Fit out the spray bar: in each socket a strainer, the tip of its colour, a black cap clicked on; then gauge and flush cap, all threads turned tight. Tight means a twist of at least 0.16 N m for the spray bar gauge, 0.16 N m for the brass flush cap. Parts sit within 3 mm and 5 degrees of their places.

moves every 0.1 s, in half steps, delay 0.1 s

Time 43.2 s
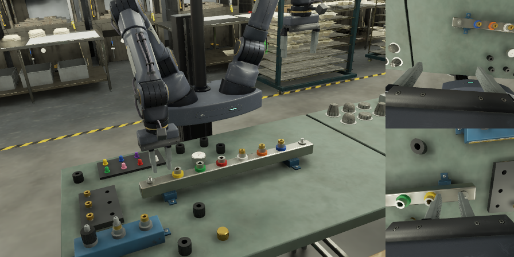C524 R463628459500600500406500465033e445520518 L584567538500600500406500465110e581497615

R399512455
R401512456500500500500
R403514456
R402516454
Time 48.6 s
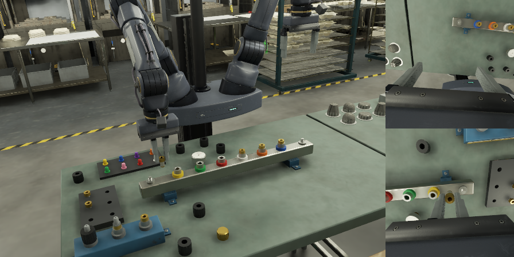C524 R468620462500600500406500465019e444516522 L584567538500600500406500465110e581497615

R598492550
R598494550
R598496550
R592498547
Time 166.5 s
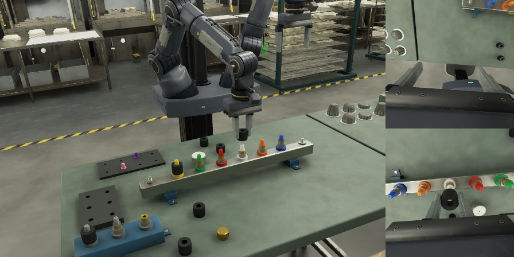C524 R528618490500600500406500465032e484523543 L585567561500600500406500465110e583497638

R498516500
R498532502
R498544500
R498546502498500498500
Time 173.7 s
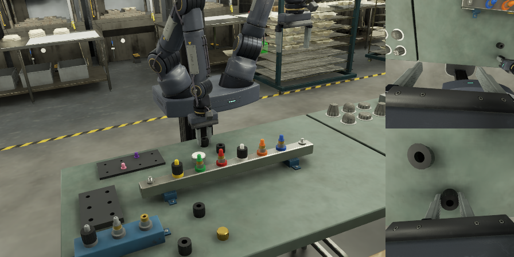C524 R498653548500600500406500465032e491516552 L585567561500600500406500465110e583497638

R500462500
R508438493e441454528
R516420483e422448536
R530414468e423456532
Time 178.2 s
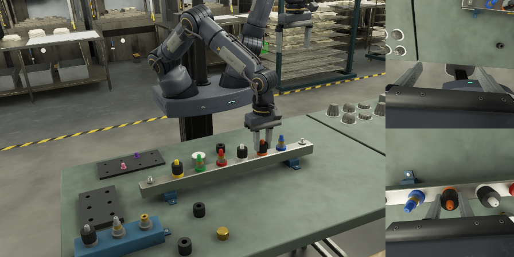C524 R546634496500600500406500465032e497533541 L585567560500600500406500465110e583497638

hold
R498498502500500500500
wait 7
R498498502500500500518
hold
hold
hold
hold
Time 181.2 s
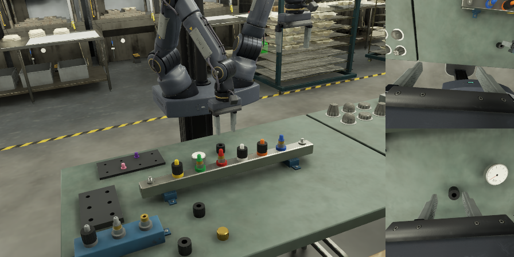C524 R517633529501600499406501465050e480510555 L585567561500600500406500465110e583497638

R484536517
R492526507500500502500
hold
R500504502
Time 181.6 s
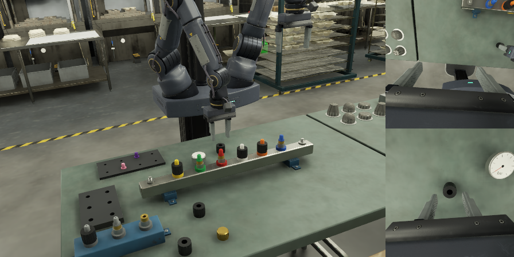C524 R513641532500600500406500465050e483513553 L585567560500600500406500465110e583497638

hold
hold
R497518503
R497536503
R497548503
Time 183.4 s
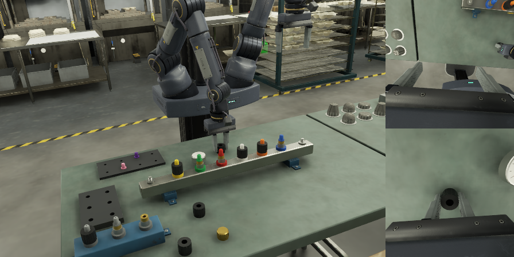C524 R513653533500600500406500465033e491521548 L585567561500600500406500465110e583497638

hold
R500490502
R500472500
R504448499
R511426494
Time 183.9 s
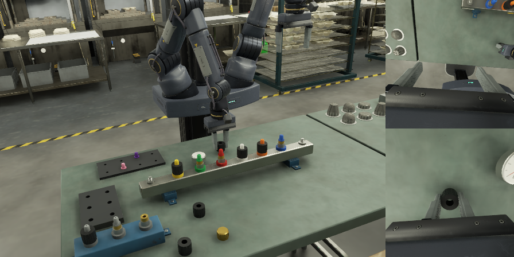C524 R513649533500600500406500465033e489519549 L585567561500600500406500465110e583497638

R526414485
R542408474
R559412464
R573426459
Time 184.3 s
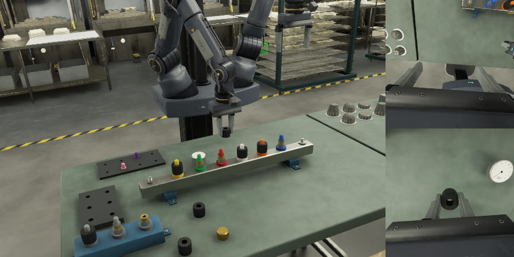C524 R520632529500600500406500465033e482511555 L585567561500600500406500465110e583497638

R582442452
R589452448
R590464446
R594470445
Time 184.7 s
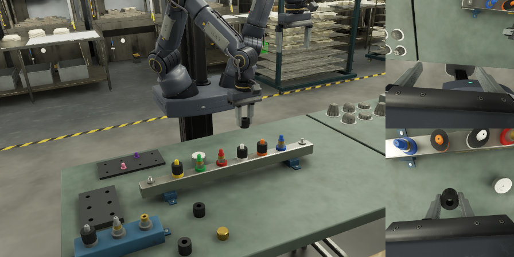C524 R534621520500600500406500465033e486512555 L585567561500600500406500465110e583497638

R592480446
R582488451
R568496460
R554500467
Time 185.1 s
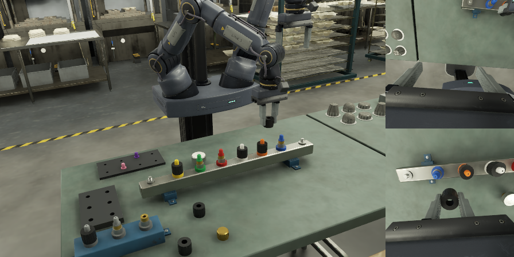C524 R555617508500600501406500465033e498522551 L585567561500600500406500465110e583497638

R540504476
R526506483
R514506491
hold
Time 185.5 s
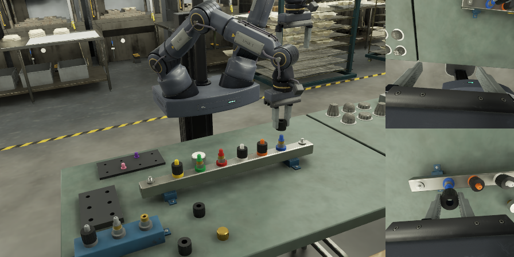C524 R563618503500600500406500465033e505531548 L585567561500600500406500465110e583497638

hold
hold
hold
R498514502
R497532503
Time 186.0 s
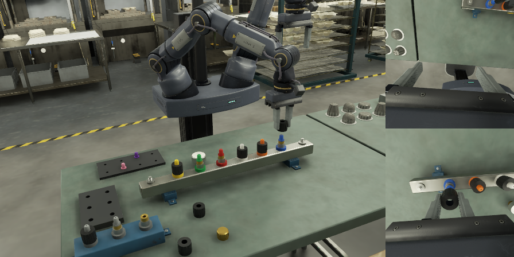C524 R563618502500600500406500465033e505532548 L585567561500600500406500465110e583497638

R495546503
R498546502
R498542502
R498534502
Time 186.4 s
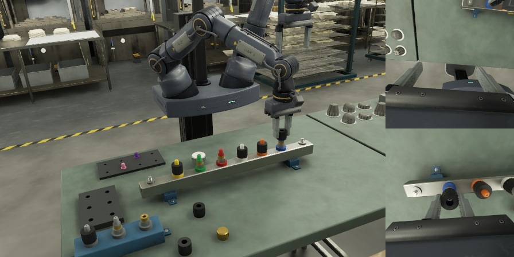C524 R563628503500600500406500465033e507535546 L585567561500600500406500465110e583497638

R496526501
R498522500
R498520502
R498520502
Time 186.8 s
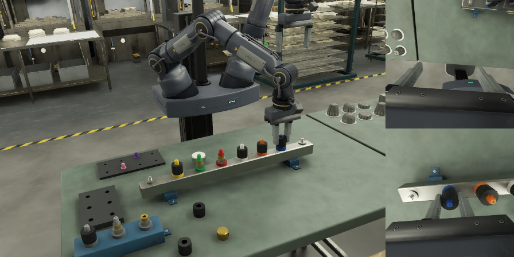C524 R563633503500600500406500465033e508538545 L585567561500600500406500465110e583497638

R498516502
R498520502500502502500
R498522502
hold
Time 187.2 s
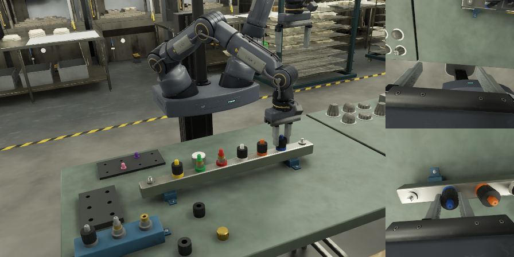C524 R563634503500600500406500466033e509539545 L585567561500600500406500465110e583497638

R496520501500500500500
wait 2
R496512501
R496502501
R496498501
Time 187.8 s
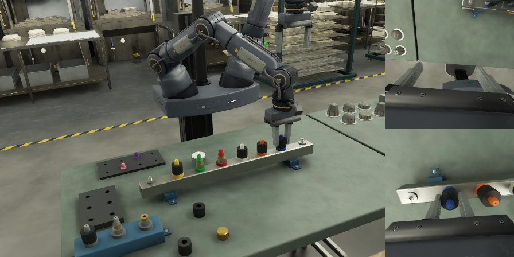C524 R563634503500600500406500466033e509539545 L585567561500600500406500465110e583497638

R496494501
hold
hold
hold
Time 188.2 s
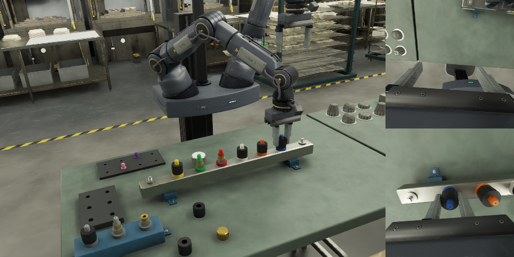C524 R563634503500600500406500466033e508539545 L585567561500600500406500465110e583497638

R498498502
hold
hold
hold
R498498502500500500518
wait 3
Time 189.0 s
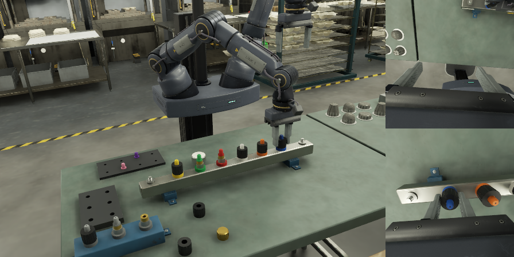C524 R563634503500600500406500466042e508539545 L585567561500600500406500465110e583497638

R498490502
R498474502
R496452499
R491432496
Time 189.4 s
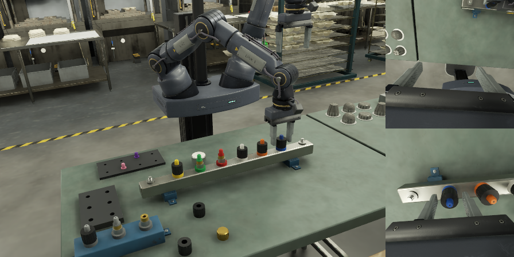C524 R563632503500600500406500466051e508538546 L585567561500600500406500465110e583497638

R476424487
R450436468
R425454451
R410464441
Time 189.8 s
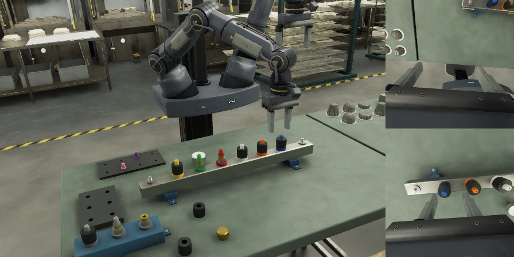C524 R559619500500600500406500465051e503531547 L585567561500600500406500465110e583497638

R408472441
R408478441
R407480439
R407482439
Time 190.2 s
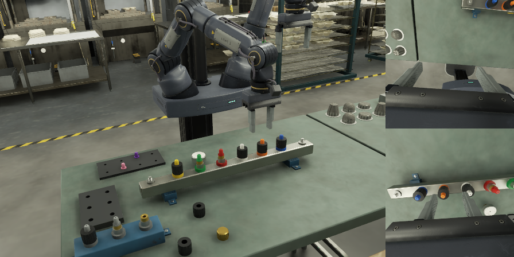C524 R541613487500600500406500466051e491527542 L585567561500600500406500465110e583497638

R407484439
R407486439
R410488441
R410488441
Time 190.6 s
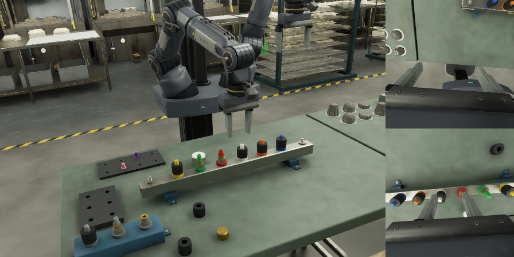C524 R522609474500600500406500466051e481527538 L585567561500600500406500465110e583497638

R410488441
R419490448
R430492456
R446494466
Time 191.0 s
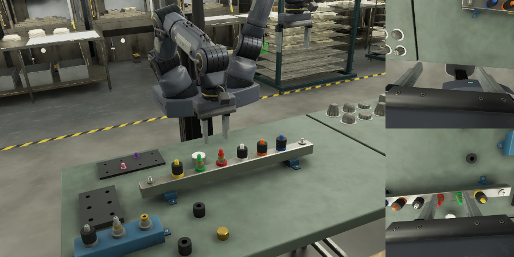C524 R504607462500600500406500466051e474532533 L585567561500600500406500465110e583497638

R458494475
R467496481
R480498489
R491498496
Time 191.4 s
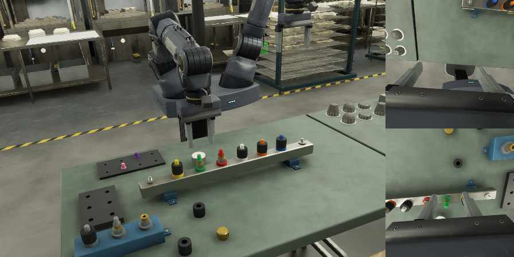C524 R495606456500600500406500466051e470536530 L585567560500600500406500465110e583497638

hold
hold
hold
B502499500
B509494500
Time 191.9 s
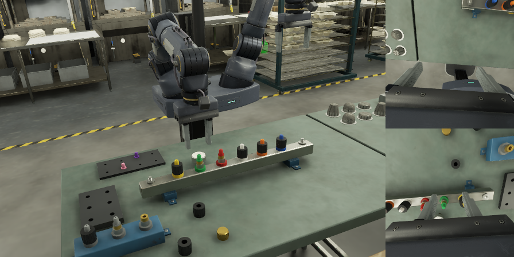C524 R493606455500600500406500466051e470536530 L585567561500600500406500465110e583497638

B521486500
B533477500
B543470500
B549466500
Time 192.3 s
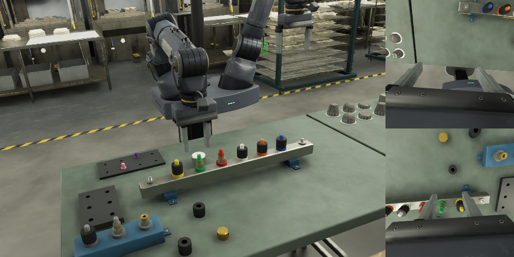C524 R492606447500600499406500466051e468537521 L583567552500600500406500465110e581497629

B553464500
B551465500
B547467500
B538473500
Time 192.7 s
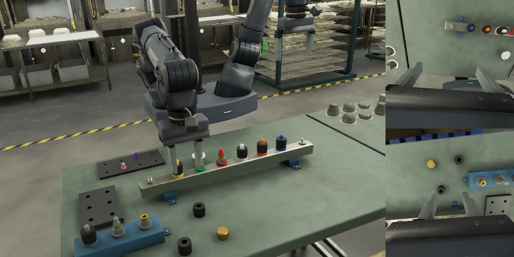C524 R485607422500600500406500466051e462537496 L576567527500600500406500465110e574497605

B529480500
B515490500
hold
hold
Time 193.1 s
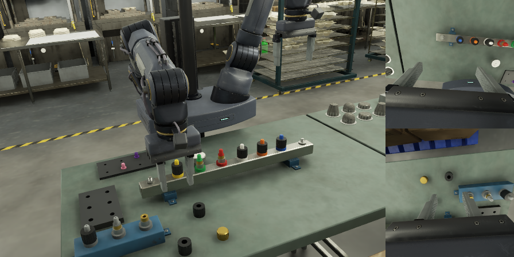C524 R481607407500600500406500466051e458536482 L572567512500600501406500465110e570497591

hold
hold
hold
hold
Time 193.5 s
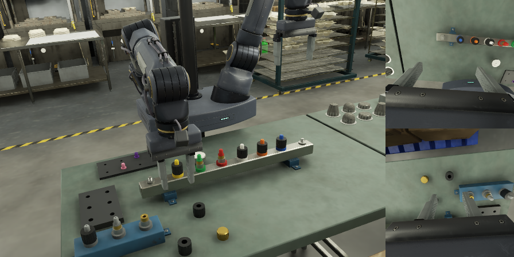C524 R481606408500600500406500466051e458536482 L573567513500600500406500465110e571497591

hold
hold
R500514502
R502530502
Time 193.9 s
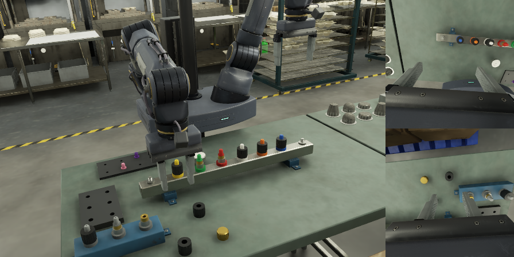C524 R481606407500600500406500466051e458536482 L573567513500600500406500465110e571497591

R501552504
R501566506
R501582506
R501586504
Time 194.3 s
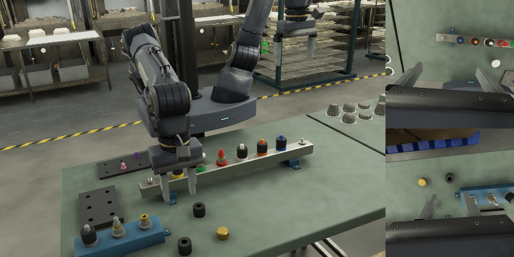C524 R482616408500600500406500466051e458539481 L573567513500600500406500465110e571497591

R502582502
R500572502
R500560502500498500500
R502546502
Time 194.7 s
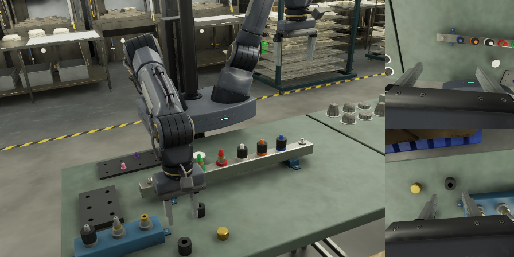C524 R482633408500600500406500466051e459546478 L573567513500600500406500465110e571497591

R502532502
R500520502
R498510502
hold
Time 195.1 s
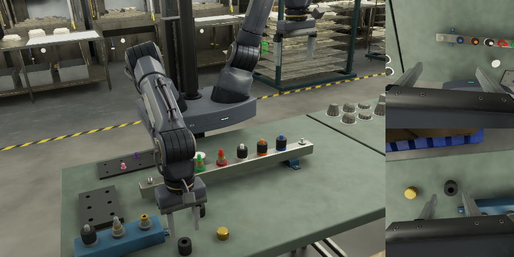C524 R482641408500600500406500465051e460550476 L573567513500600500406500465110e571497591

hold
hold
R498516500
R498536498
R498548498
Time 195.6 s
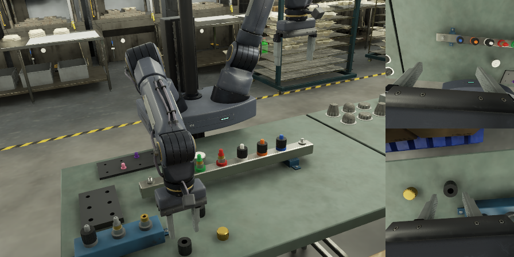C524 R482642408500600500406500465051e460551476 L573567513500600500406500465110e571497591

R498542498
R498534500
R500522502
R500508502
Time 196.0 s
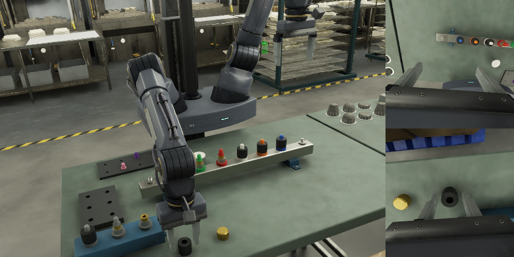C524 R482651407500600500406500465051e460558474 L573567513500600500406500465110e571497591

hold
hold
R500498502500500500471
hold
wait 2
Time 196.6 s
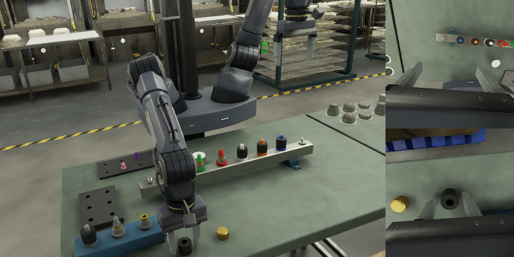C524 R482653407500600500406500465051e461559474 L573567513500600500406500465110e571497591

hold
hold
hold
hold
R499490504
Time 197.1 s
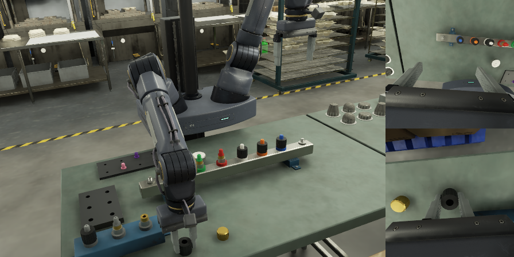C524 R482653407500600500406500465032e461559474 L573567513500600500406500465110e571497591

R499472504
R500448508
R502428517
R504416536
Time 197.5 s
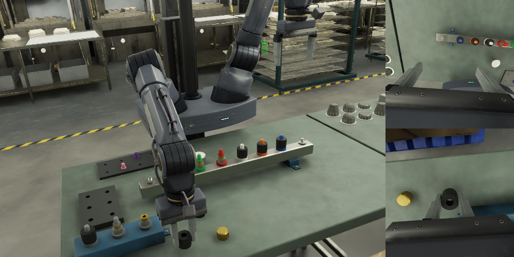C524 R482648407500600500406500465032e460555475 L573567513500600500406500465110e571497591

R508412557
R510418576
R513428589
R514444597
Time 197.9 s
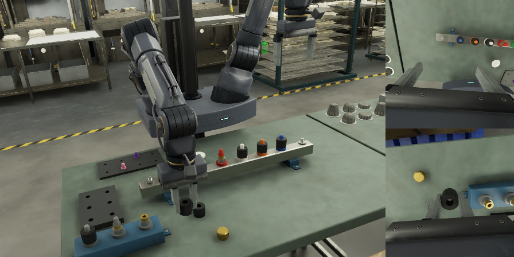C524 R484629420500600499406500465032e458535482 L573567513500600500406500465110e571497591

R516454604
R515460610
R516468612
R516476612
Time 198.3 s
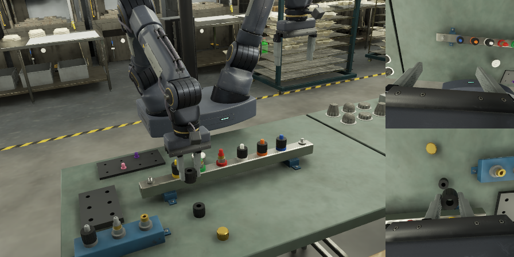C524 R487620441500600500406500465032e456518495 L573567513500600500406500465110e571497590

R517482610
R516488606
R514492595
R513498583
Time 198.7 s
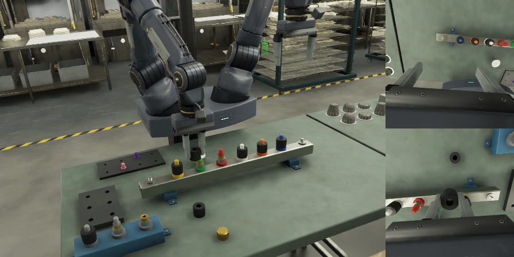C524 R491617463500600500406500465032e454507507 L573567513500600500406500465110e571497590

R510502568
R507504551
R505506534
R502506519
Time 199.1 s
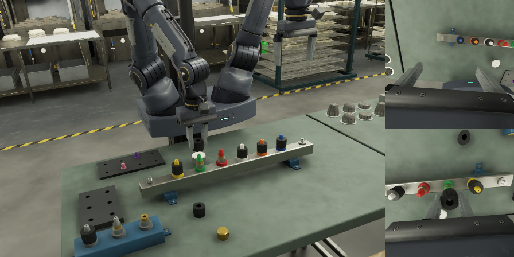C524 R493617475500600500406500465032e453503514 L573567513500600500406500465110e571497590

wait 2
R498498502
hold
R500508500
R500524498498502500500
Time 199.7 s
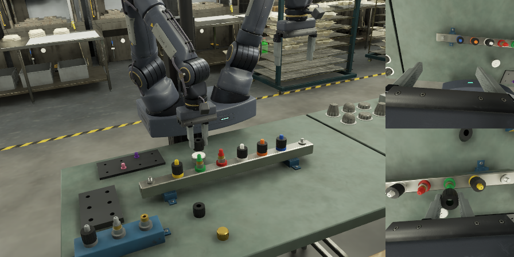C524 R493618477500600500406500465032e454503514 L573567513500600500406500465110e571497590

R501540496
R500546500
R498544502
R498540502
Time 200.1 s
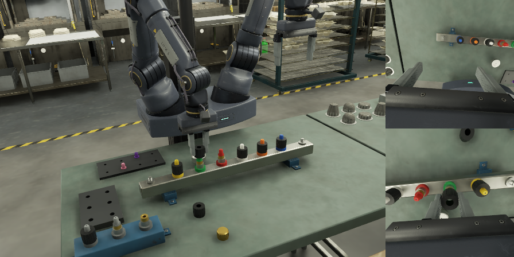C524 R493625476500600500406500466032e458506510 L573567513500600500406500465110e571497590

R500530502
R500522502
R498520502
R498520502
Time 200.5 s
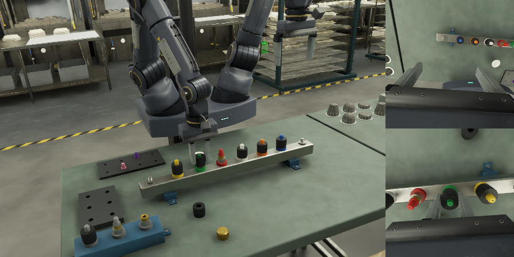C524 R493632476500600499406500466032e461509507 L573567513500600500406500465110e571497590

R500520502
R500520502
R500522502
hold
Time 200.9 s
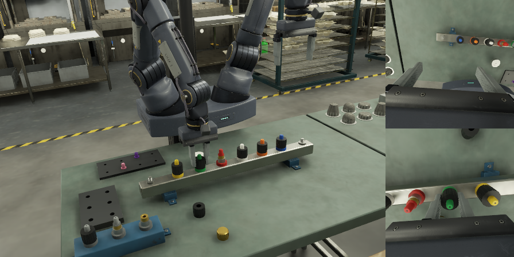C524 R493634476500600499406500466032e462510505 L572567513500600500406500465110e571497590

hold
R500520502
hold
hold
R500512502
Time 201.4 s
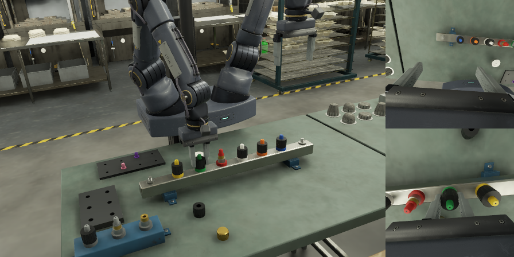C524 R493634476500600499406500466032e462510505 L573567513500600500406500465110e571497590

R500504502
R500498502
R500494502
hold
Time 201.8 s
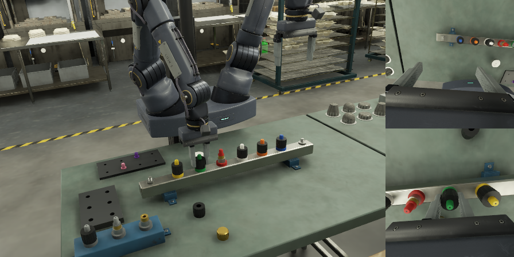C524 R493634476500600499406500466032e462510506 L573567513500600500406500465110e571497590

hold
hold
hold
R500498502500500500500
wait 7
R500498502500500500518
hold
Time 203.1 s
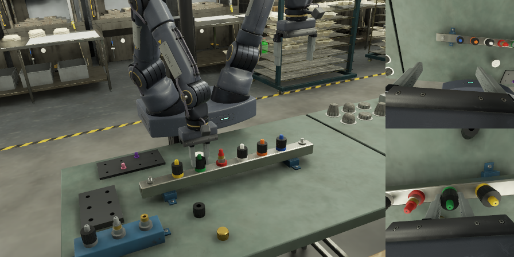C524 R493634476500600499406500466032e462510506 L573567513500600500406500465110e571497590

hold
hold
R498500502
hold
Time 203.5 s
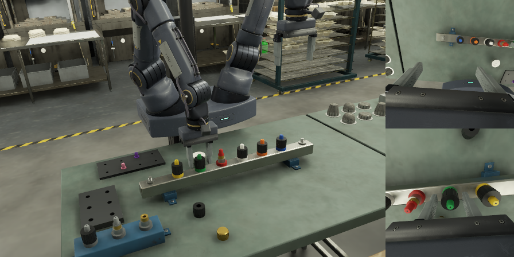C524 R493634476500600499406500466050e462510506 L573567513500600500406500465110e571497590

R498496502
R500476502
R500456500
R498438491
R496436472
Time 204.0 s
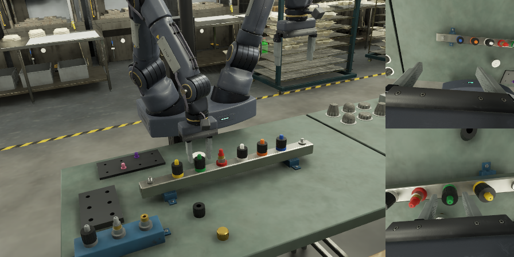C524 R493629476500600499406500466050e460508508 L573567513500600500406500465110e571497590

R495464438
R494502407
R491532392502500500500
R492544398
